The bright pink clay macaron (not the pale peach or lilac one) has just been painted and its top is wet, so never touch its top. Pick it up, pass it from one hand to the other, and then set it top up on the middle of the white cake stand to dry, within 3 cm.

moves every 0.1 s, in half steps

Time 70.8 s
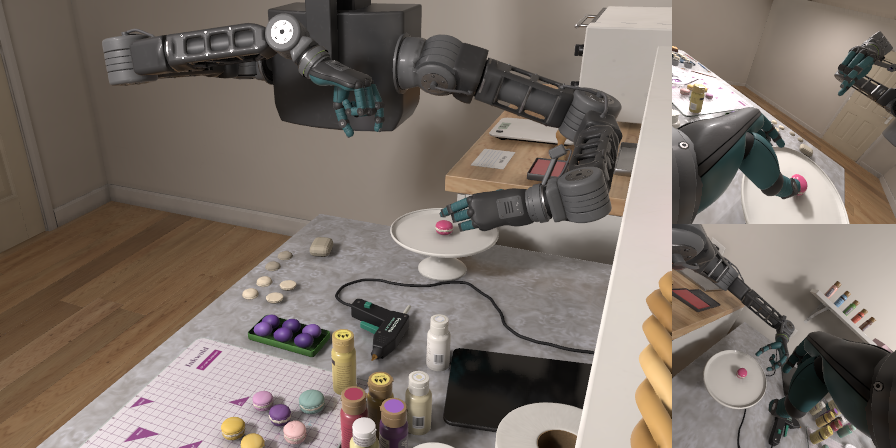C526 R507588537521596480584472453029t515516624i515577625m506543574r490540566e389561578 L551624514459549577590508543036t515488624i515419625m506456574r490460566e625596568

hold
L500498500
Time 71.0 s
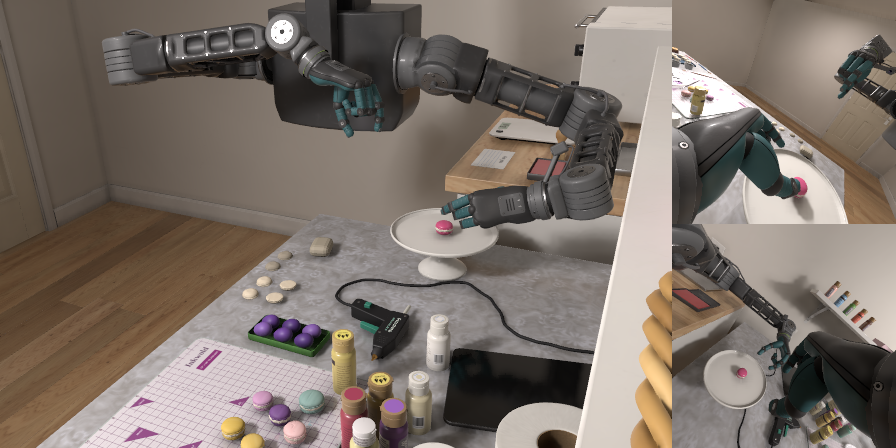C526 R507588537521596480584472453029t515516624i515577625m506543574r490540566e389561578 L551622513459548577590508543036t515488624i515419625m506456574r490460566e625595567

hold
hold
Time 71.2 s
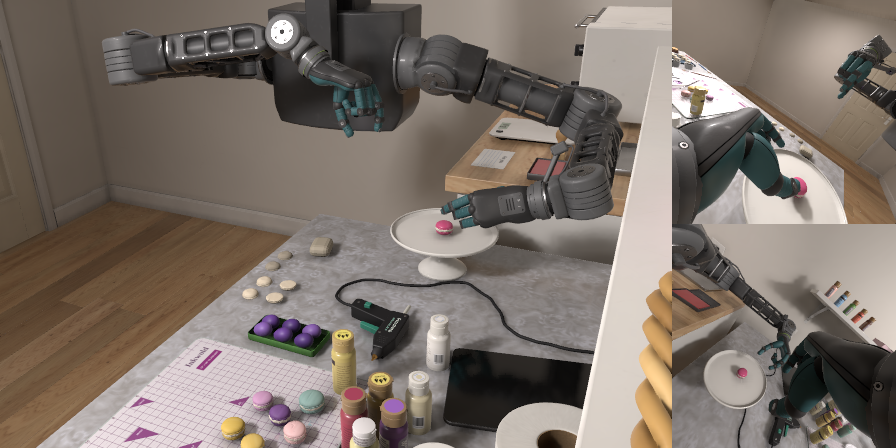C526 R507588537521596480584472453029t515516624i515577625m506543574r490540566e389561578 L551622513459548577590508543036t515488624i515419625m506456574r490460566e625595567

hold
hold
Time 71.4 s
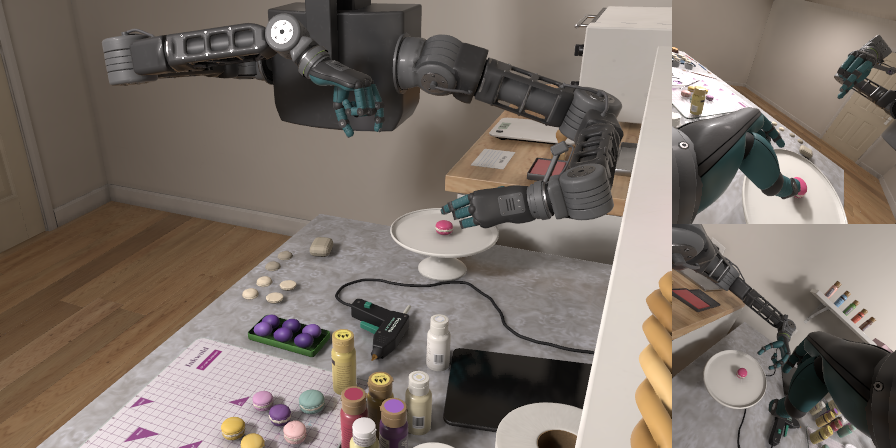C526 R507588537521596480584472453029t515516624i515577625m506543574r490540566e389561578 L551622513459548577590508543036t515488624i515419625m506456574r490460566e625595567

hold
hold
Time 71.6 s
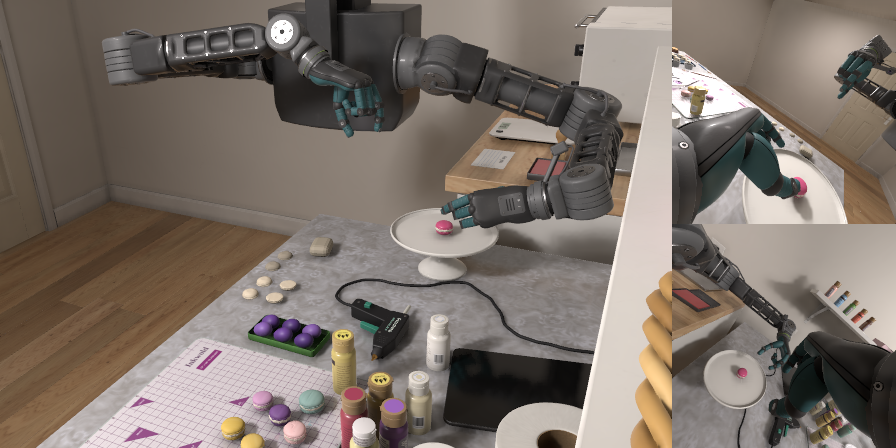C526 R507588537521596480584472453029t515516624i515577625m506543574r490540566e389561578 L551622513459548577590508543036t515488624i515419625m506456574r490460566e625595567

hold
hold
